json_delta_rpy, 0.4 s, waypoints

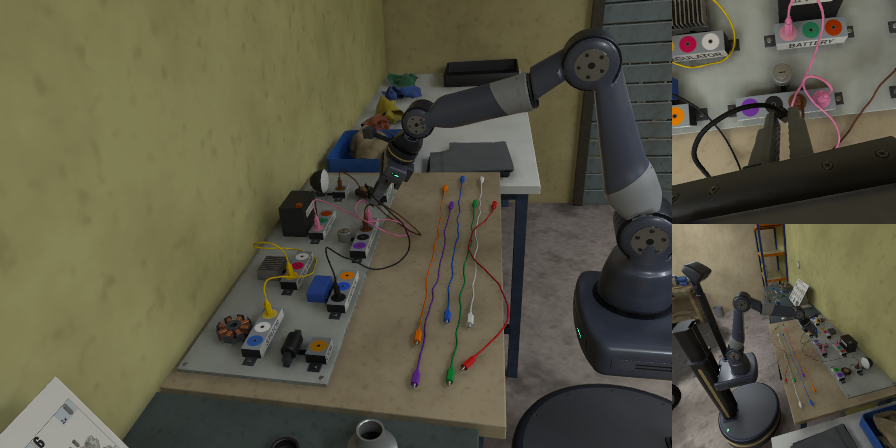R 628 -55 132, 52 -6 -85, 14 -98 14, 12. Base. Camera 372 1089 684, 26 -85 -46, -96 -24 -11

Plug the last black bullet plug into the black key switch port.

{"arm": {"position": {"x": 16.8, "y": 14.1, "z": -39.7}, "rotation": {"roll": 8.8, "pitch": -7.9, "yaw": -8.9}, "grip": 0.00}, "base": {"forward": -0.1, "left": 0.2, "turn_left": 0.0}}
